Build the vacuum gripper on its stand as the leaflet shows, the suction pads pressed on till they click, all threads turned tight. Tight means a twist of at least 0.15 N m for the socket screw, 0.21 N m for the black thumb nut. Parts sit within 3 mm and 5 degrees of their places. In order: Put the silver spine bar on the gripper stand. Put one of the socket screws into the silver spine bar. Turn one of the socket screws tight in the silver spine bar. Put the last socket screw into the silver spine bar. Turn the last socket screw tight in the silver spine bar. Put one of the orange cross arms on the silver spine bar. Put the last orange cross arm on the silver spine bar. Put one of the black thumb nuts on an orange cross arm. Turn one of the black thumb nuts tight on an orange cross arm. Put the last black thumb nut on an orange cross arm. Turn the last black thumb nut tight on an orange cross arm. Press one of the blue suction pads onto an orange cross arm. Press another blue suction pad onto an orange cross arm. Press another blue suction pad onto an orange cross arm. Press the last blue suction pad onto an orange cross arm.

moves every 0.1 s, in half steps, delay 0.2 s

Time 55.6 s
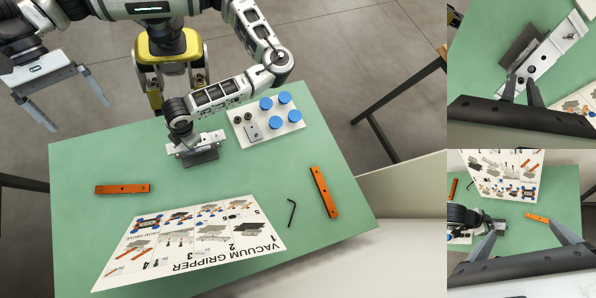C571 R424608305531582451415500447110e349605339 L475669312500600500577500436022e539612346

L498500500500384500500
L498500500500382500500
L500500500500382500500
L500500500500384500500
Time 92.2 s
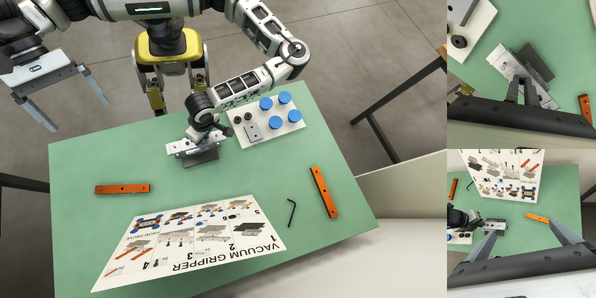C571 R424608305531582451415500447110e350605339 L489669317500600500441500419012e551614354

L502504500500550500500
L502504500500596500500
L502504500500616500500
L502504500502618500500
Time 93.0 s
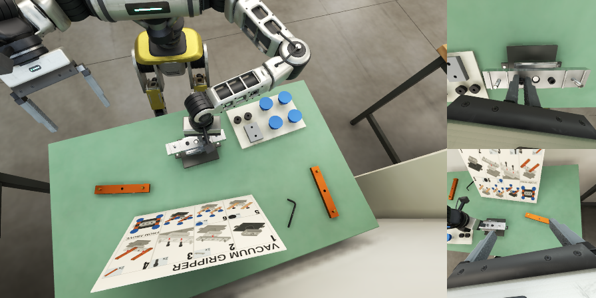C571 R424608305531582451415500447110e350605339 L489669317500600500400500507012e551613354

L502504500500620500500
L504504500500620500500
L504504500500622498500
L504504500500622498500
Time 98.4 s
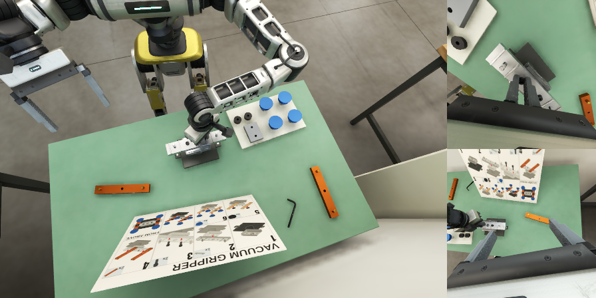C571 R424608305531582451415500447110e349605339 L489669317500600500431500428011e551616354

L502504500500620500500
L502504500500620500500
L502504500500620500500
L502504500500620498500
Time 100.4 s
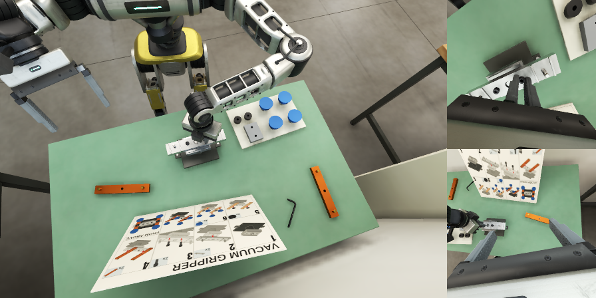C571 R424608305531582451415500447110e349604339 L489669317500600500588500452012e551610354

hold
hold
L500500500500500500500
hold
hold
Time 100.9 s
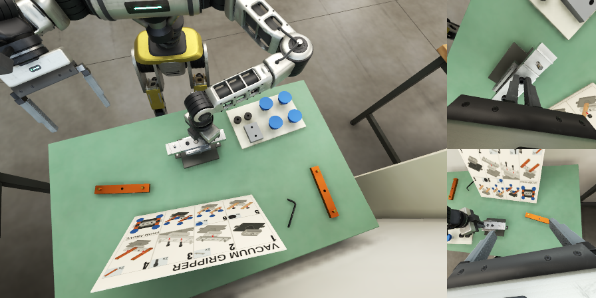C571 R424608305531582451415500447110e349604339 L489669317500600500570500428012e551609354

hold
L500500500500500500510
hold
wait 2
L502492500
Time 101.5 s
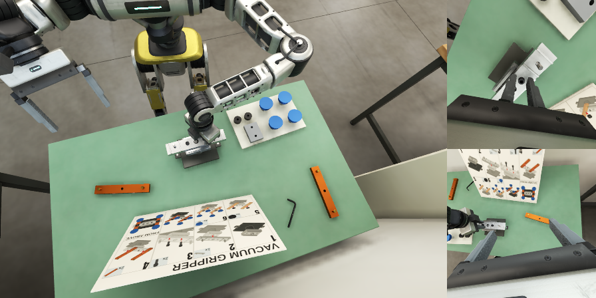C571 R424608305531582451415500447110e349604339 L489669317500600500570500428022e551609354

L504474498500496500500
L517458492496480500500
L549456480492452499503
L576466469488432499504
L587484466486422500500
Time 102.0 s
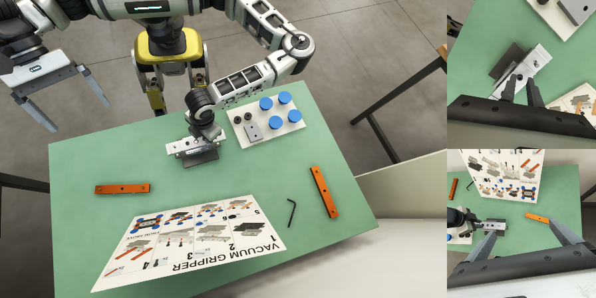C571 R424608305531582451415500447110e349604339 L491664316500600499574499433022e552607355

L587500466485418504500
L582508468485418506500
L576508469485420506504
L572508470483420508500
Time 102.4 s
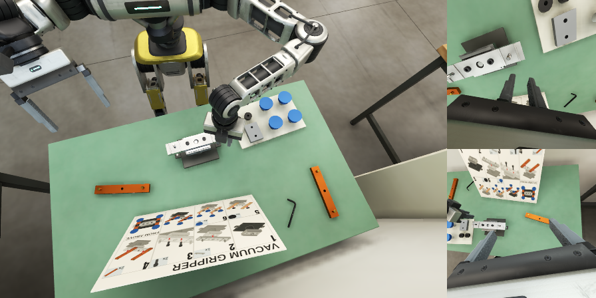C571 R424608305531582451415500447110e349604339 L509660309503599490599496484026e561606363

L570510472482420512500
L570510472482420514500
L570508472482420516504e517500526
L568508474482420518500e515502526
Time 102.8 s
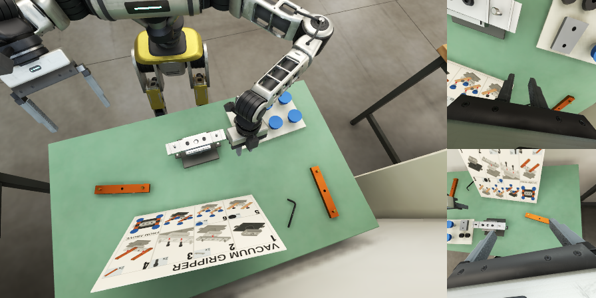C571 R424608305531582451415500447110e349604339 L525662302505598480589505544030e567608370

L566506474480422518500
L564508473479422520500
L566510474479422524504
L566508474479424526500
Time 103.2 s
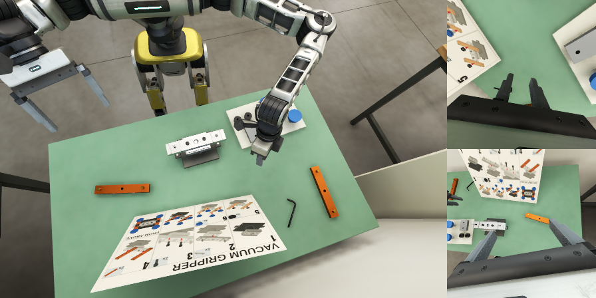C571 R424607305531582451415500447110e349604339 L538664297507596472553521582034e570609376

L566508474479424528500
L566506474478426530500
L568508474478426532503
L570508472478428534500
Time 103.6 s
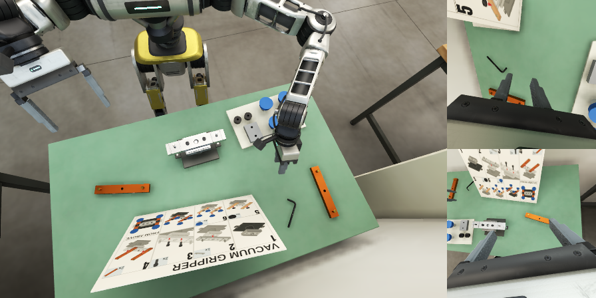C571 R424608305531582451415500447110e349604339 L555666290510591461486540590038e572612380

L570508472476428533500
L572508472476428535500
L576508471475430537504
L580510467477432540500e492510487
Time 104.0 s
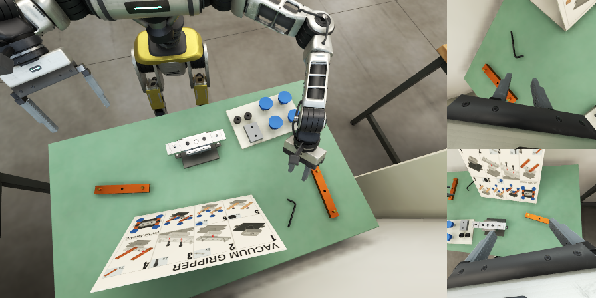C571 R424608305531582451415500447110e349604339 L570667284512587452432542559041e573614382

L583516466477434542500e487514478
L587522466475436541500e482520470
L578530471478446536500e476524465
L553532480485464524500e478520469
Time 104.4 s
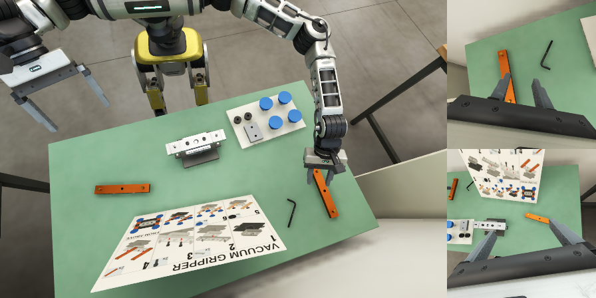C571 R424607305531582451415500447110e349604339 L585669278513582445405526515045e571617379

L526528489492480513503
L509512495495492505500
hold
hold
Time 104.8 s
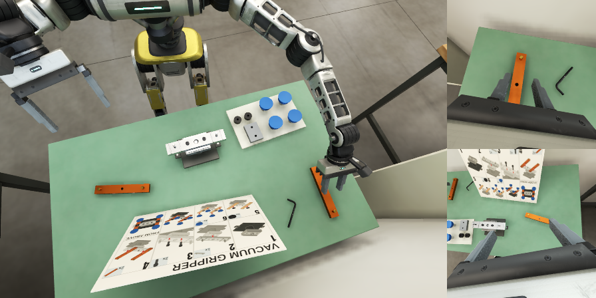C571 R424608305531582451415500447110e349605339 L600676272515577439403501477046e566622373

L500502500
hold
hold
hold
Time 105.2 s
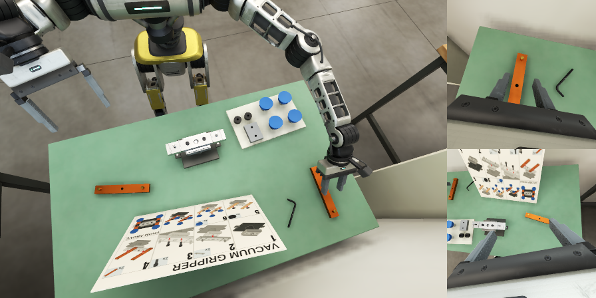C571 R424608305531582451415500447110e349605339 L600677272515577438403500477048e566622373

L502520502
L503540504500498500500
L504546502
L502540502
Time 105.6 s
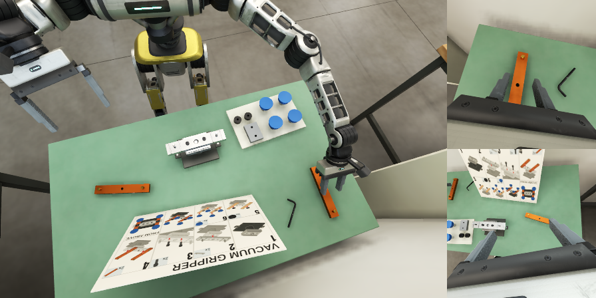C571 R424608305531582451415500447110e349605339 L600680273515577438403500476048e566623372

L502532502
L500524500
L500514500
hold
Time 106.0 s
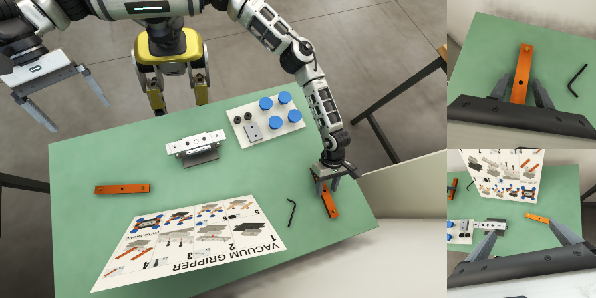C571 R424608305531582451415500447110e349605339 L601688273516577438403500476048e563627371

hold
L500498500500500500460
L500500500500500500460
L500500500500500500460
hold
L498500500502500500460
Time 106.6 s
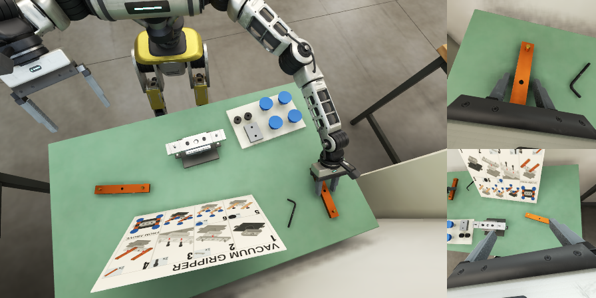C571 R424608305531582451415500447110e349605339 L601689273516577438403500476048e562628370

L500500500502500500490
L500500500500500500490
L500500500500500500490
hold
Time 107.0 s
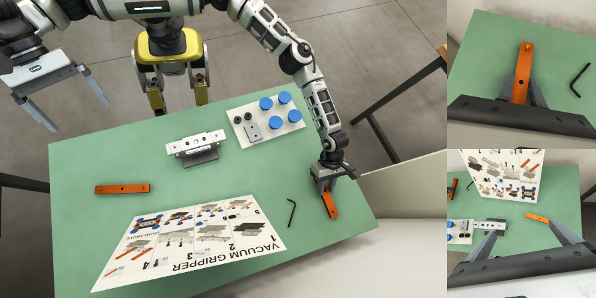C571 R424608305531582451415500447110e349605339 L601689273516577438403500476029e562628370

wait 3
L496476500
L486452500
L461442507
L432448516500502500500
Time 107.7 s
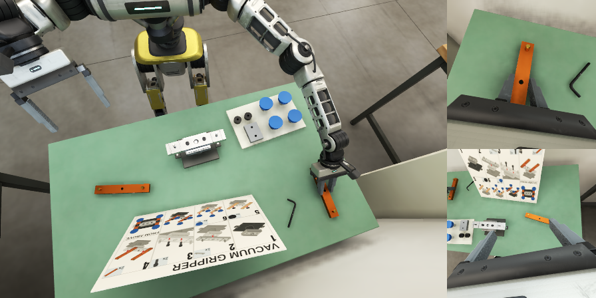C571 R425608305531582451415500447110e349605339 L600688273516577439403500476029e563627371

L411454517500504500500
L399460518
L395466520500504502500
L395470520
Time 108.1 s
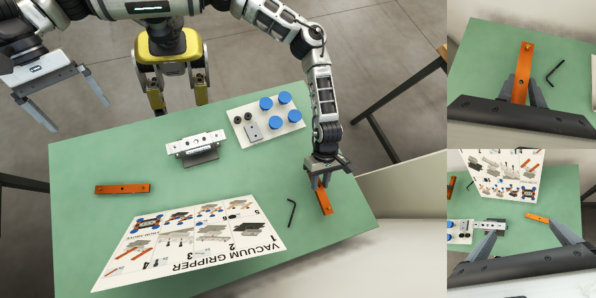C571 R425608305531582451415500447110e349605339 L587676276515577438403501477029e571620380

L395470520500504500500
L393470519500504500500
L393470519500504500500
L393470519500504500500
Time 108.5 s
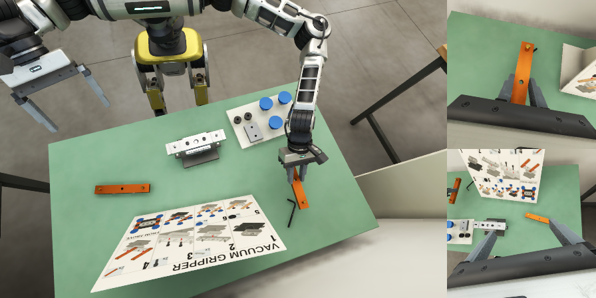C571 R425608305531582451415500447110e349605339 L567670280514577438402500479029e573618384

L393474519500504502500
L395478518500504502500e485502470
L416488514e485498470
L442498509500502500500
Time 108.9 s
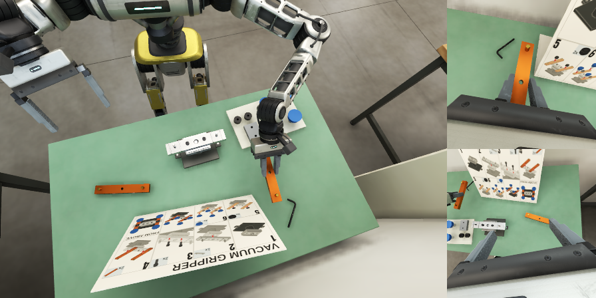C571 R425608305531582451415500447110e349605339 L541663285512577438402500482029e572618381

L471504507
hold
hold
L500498500
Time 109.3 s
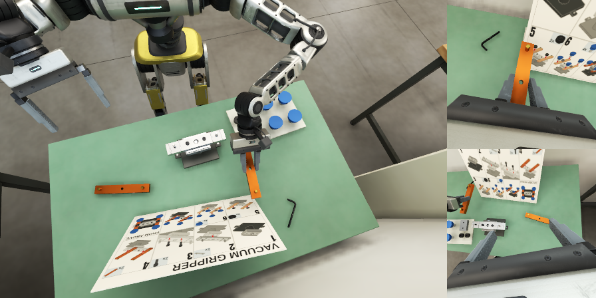C571 R424608305531582451415500447110e349604339 L528662288511577437401500483029e569619376

hold
B495500508
B485500525
R502498504 B476499542
R503496506 L503496504 B471499550
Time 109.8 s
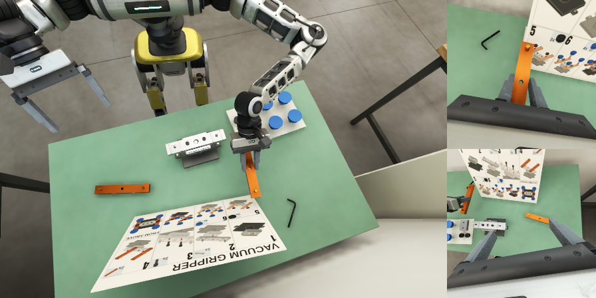C571 R425608305531582452416500446110e350604339 L528663289512577438402500482029e569619378

L502498502 B472499547
B479499534
B491499516
R497502496 L497500496
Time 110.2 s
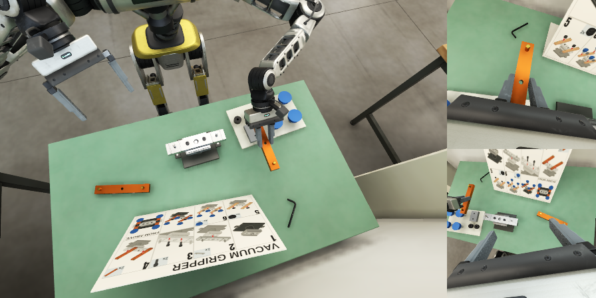C571 R439607315537582456424500435110e360604337 L544662313520577440405500469029e572619406

hold
hold
hold
hold
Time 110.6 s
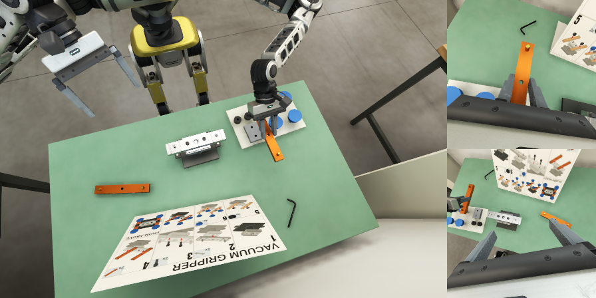C571 R441608316538582457426500433110e361604337 L545663317522577440406500466029e571619412

hold
L486480500
L469462502
L439462503500502500500
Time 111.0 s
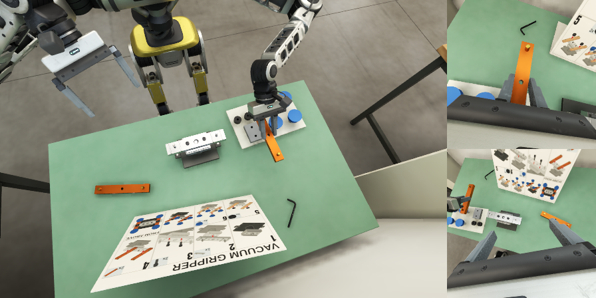C571 R441608316539582457426500433110e361604337 L545663317521577440406500466029e571619412

L415474502500504500500
L401484502
L399492502500504500500
L399498502500504500500e461506437
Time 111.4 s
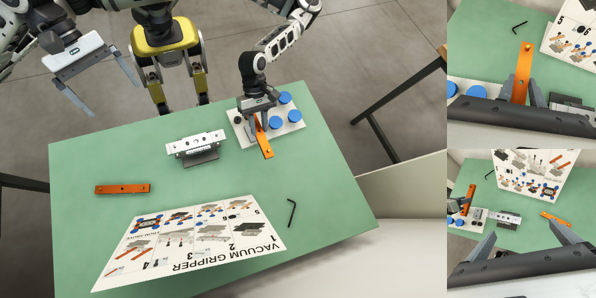C571 R441608316538582457426500433110e361604337 L533656318521577440405500468029e569618405

L401500502500504500500e455506436
L411500503e458506445
L427504503
L458512501500502500500
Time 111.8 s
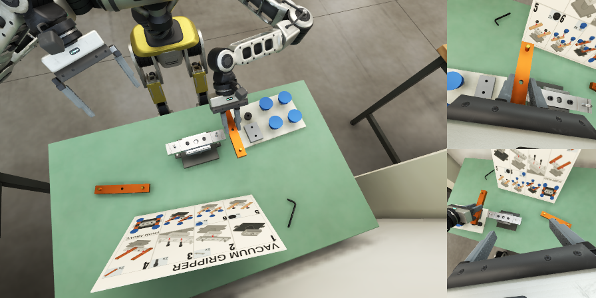C571 R441607316538582457426500433110e361604337 L514655318520577440405500470029e560620392

L484518500
L498512500
hold
hold
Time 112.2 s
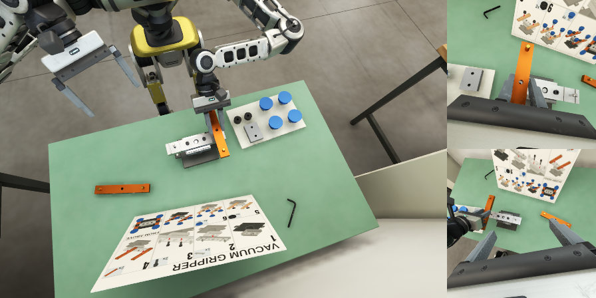C571 R441608316539582457426500433110e361604337 L501657319519577439404501471029e554622385

L500500502
L502504502498500500500
L502508502496498500500
L500508502
L498508500498500500500
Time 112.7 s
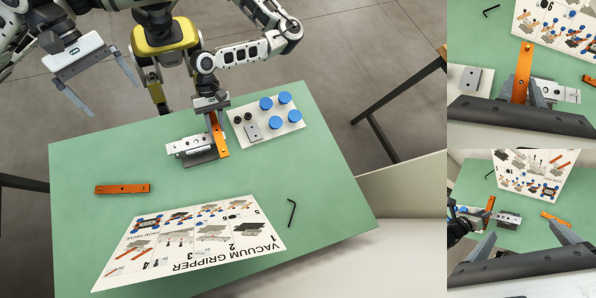C571 R441608316539582457426500433110e361604337 L501658319519577439404500471029e554622386

L498508500
L500510500
L500510500
L502510500
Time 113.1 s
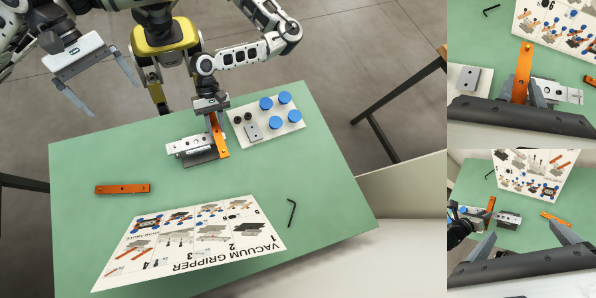C571 R441608316539582457426500433110e361604337 L501660319519576438404500470029e554624386

L500510500
L500508500
L500508502
L500510502
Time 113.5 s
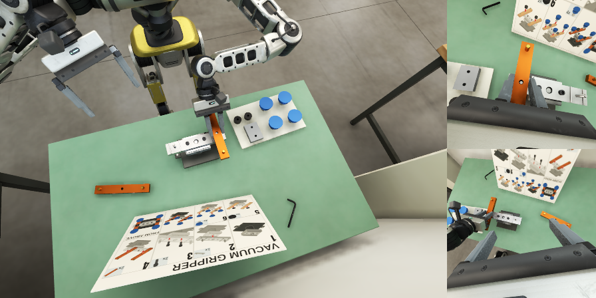C571 R441608316539582457426500433110e361604337 L501663319519576438404500470029e554625387

L500510500
L500508500
L500508500
L500508500
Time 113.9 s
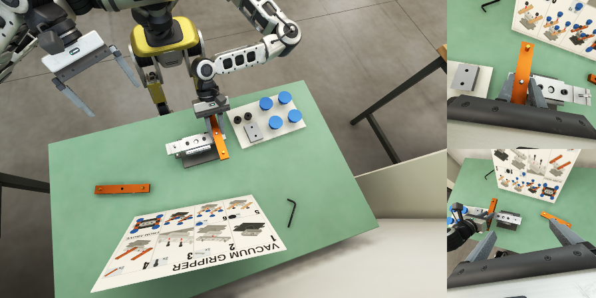C571 R441608316539582457426500433110e361604337 L501665319519576438404500470029e554626387

L500506500
hold
hold
L500500500
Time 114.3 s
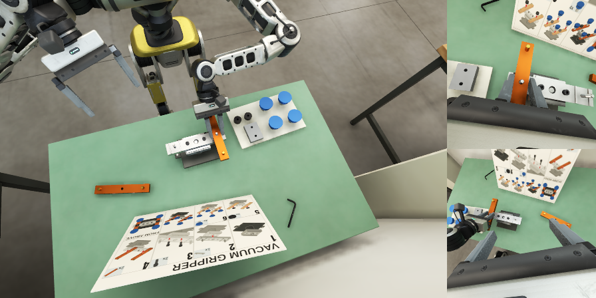C571 R441607316539582457426500433110e361604337 L501666319519576438404500470029e554627387

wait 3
R492504485500496500497 L500500500500500500514
R484514470502490502490 L500498500
R475542459502482502500 L500484500500502500500
R472568452502476502491 L504466500502506500500
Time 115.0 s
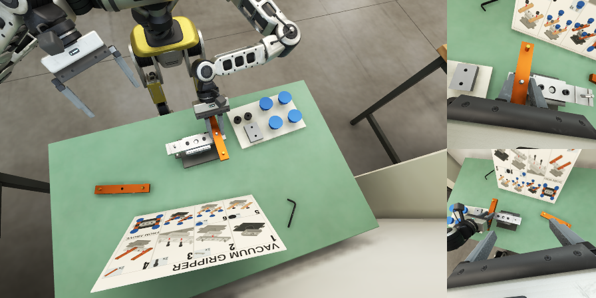C571 R440608315539582458426500432109e360605337 L501666319519576438404500470040e554627387

R472580452502472504500 L516450504506514501500
R474582452502470502491 L529444510508524501500
R473582454502468502500 L539450513508530501500
R473582456502466502491 L543460513508532501500
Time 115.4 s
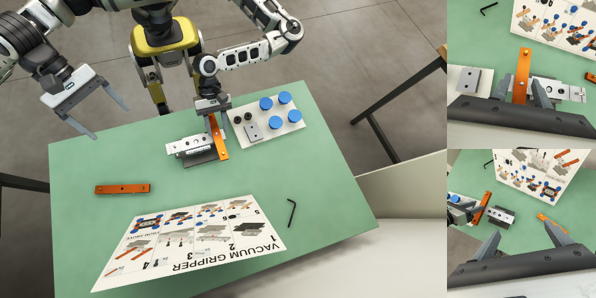C571 R435621305543584466439500421091e352613343 L502660319516577439403500476043e556623388

R473582454500466500500 L548466516508532501500
R473582454500466498491 L552470516506528501500
R473580456498466498500 L545484513504520502500
R475580457498468496492 L531498508502512502500
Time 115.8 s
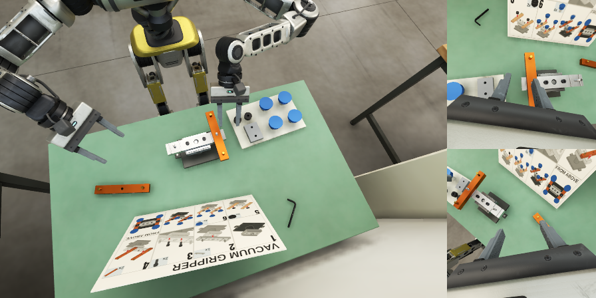C571 R429639295550584480461501408073e348620347 L512650322501581442400501499043e566616400

R473582454498468496500 L516504504502506500500
R473584454498470496494
R475582457497474494500
R477578461497478494500 L500500500
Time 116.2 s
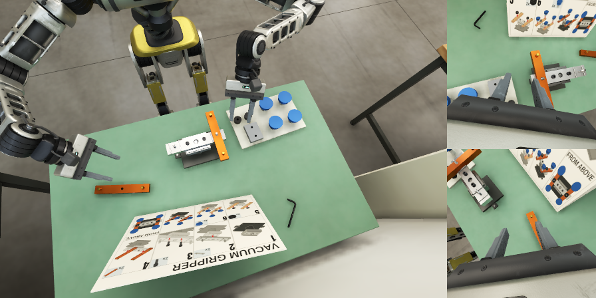C571 R423657285556583493485501401056e351626347 L519648325494582443401499510043e570614408

R483562472498484498500
R490542483498492500500
R495520491
R498506498498500500497
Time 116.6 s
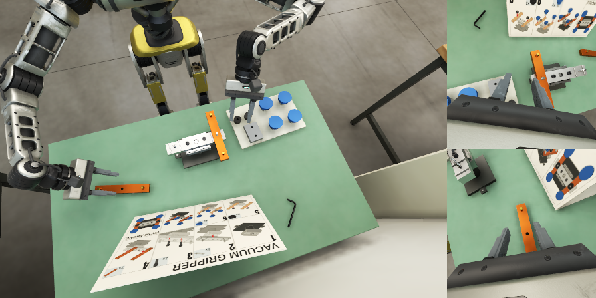C571 R418674277560580502502501400050e359631344 L519648325494582444401500510043e570614408

R500500500500500500497
hold
hold
hold
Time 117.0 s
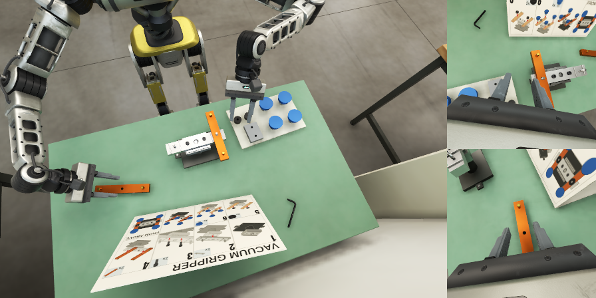C571 R417676276560580502503500400047e360632343 L519648325494582444400500510043e570614408

R500520500
R500542500498500502500
R500550500
R500544500
R500534500
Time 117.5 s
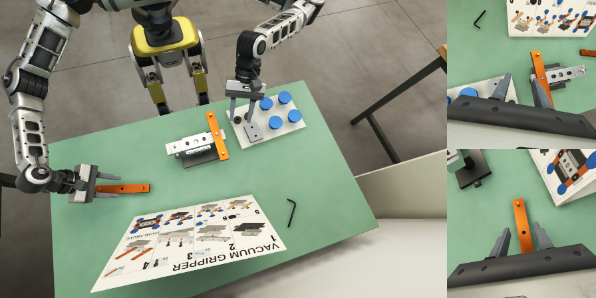C571 R417681276559580502503500400047e361634343 L519648325494582444400500510043e570614408

R500524500
R500512500
R500504500
hold
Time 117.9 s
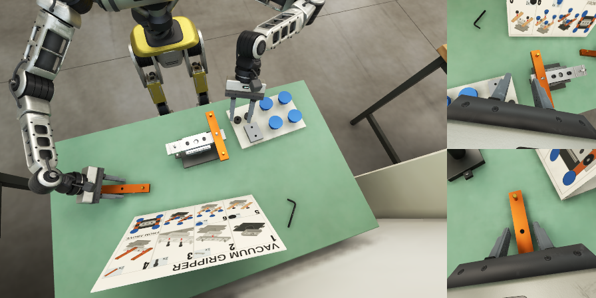C571 R417689276559581502503500400047e363636344 L519648325494582444400500510043e570614408

R500500500500500500460
R500500500500500500460
R500500500500500500460
R500500500500500500490
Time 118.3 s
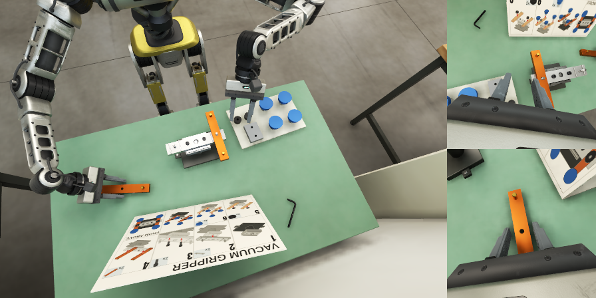C571 R417689276559581501503499400031e363636344 L519648325494582444400500510043e570614408

R500500500500500500490
R500500500500500500490
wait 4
R502476500500504500500
R509452505500510500500
R530436516500524500500
R553436531500538500500
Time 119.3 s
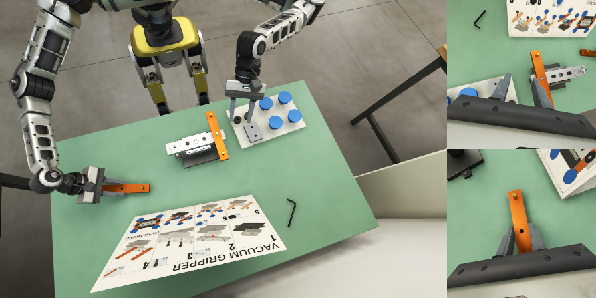C571 R417688276559581501502500400029e362636344 L519648324494582444400500510043e570614408

R562444540500546498500
R561454542500550498500
R560460539502550498500
R560462537502548498500
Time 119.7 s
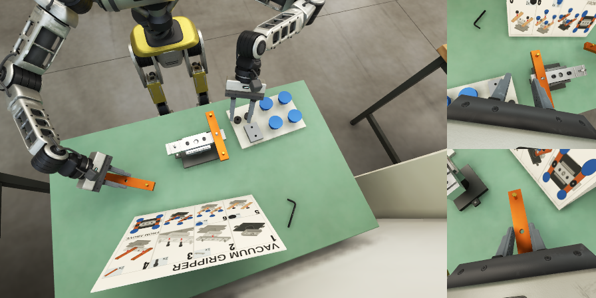C571 R427675282557581485476499403029e353633348 L519648325494582444400500510043e570614408

R558466537502548498500
R556468539500550498500
R554466539500552498500
R556464539500552498500
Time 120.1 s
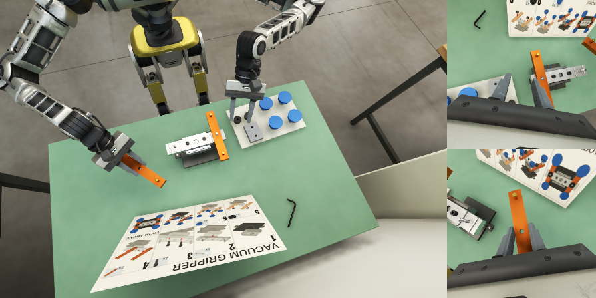C571 R440667290548581466442499418029e354632348 L519648325494582444400500510043e570614408

R559464541500550500500
R563464544500550500500
R565470548502544498500
R559480545500534498500e594488473
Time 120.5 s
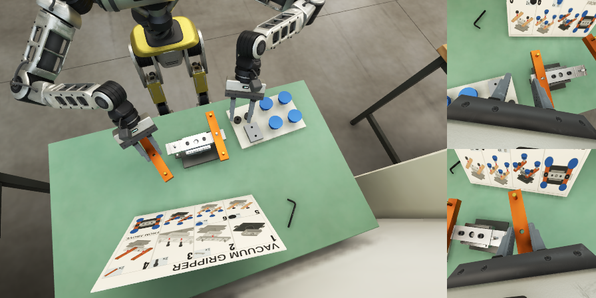C571 R451660298534580451418500443029e367635341 L519648325494582444400500510043e570614408

R537500529500520500500e553476480
R513516510e515486492
R502516502e498498500
R500506500e498498500
